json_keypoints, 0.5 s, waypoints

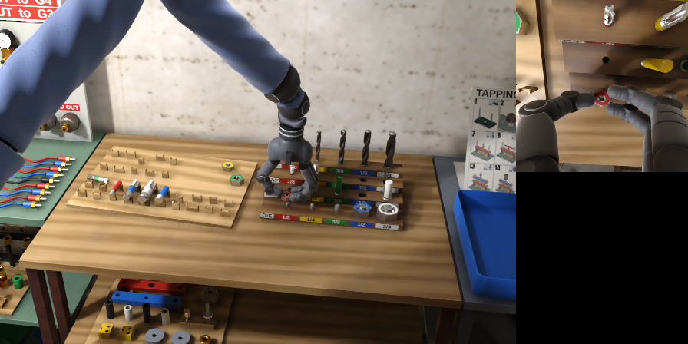R 140 -1068 54, 2 1 -100, -76 -65 -2, 17, tips 0 -22 159, 15 18 160, -15 19 160. Base. Camera -827 -118 967, 64 -56 -53, -66 -75 1
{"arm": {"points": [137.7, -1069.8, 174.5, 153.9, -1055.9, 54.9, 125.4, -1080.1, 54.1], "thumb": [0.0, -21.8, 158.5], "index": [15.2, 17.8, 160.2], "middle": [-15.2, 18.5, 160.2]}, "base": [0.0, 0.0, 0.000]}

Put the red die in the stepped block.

{"arm": {"points": [135.9, -1070.3, 165.5, 146.0, -1062.0, 45.6, 128.9, -1076.6, 45.3], "thumb": [0.0, -17.2, 156.3], "index": [15.2, 14.1, 158.7], "middle": [-15.2, 14.1, 158.0]}}
